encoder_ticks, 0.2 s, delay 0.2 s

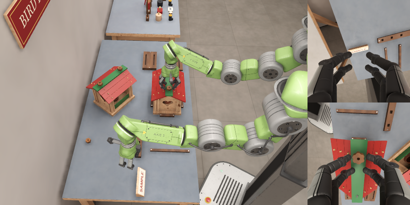R joints -17 35 16 58 124 142 108, 610 -38 229, 0 0 -100, 83 55 0, 35, tips 19 -25 146, 18 26 147, -18 18 144, -18 -17 144. L joints 30 11 71 20 46 -128 120, 528 451 251, 0 0 -100, 24 -97 0, 34, tips 18 25 146, 18 -25 147, -18 -25 147, -18 25 147. Torso joints 839. Base. Camera 199 816 1254, 32 -54 -78, -85 -53 1
1856,2450,2232,2713,3461,3665,3272,35,19,-25,146,18,26,147,-18,18,144,-18,-17,144,2386,2175,2857,2279,2569,592,3412,34,18,25,146,18,-25,147,-18,-25,147,-18,25,147,839,0,0,2048

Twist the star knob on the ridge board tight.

1842,2460,2280,2626,3504,3604,2709,32,19,-24,146,18,24,147,-18,23,147,-18,-23,146,2386,2175,2857,2279,2569,591,3412,34,18,25,146,18,-25,147,-18,-25,147,-18,25,147,839,0,0,2048
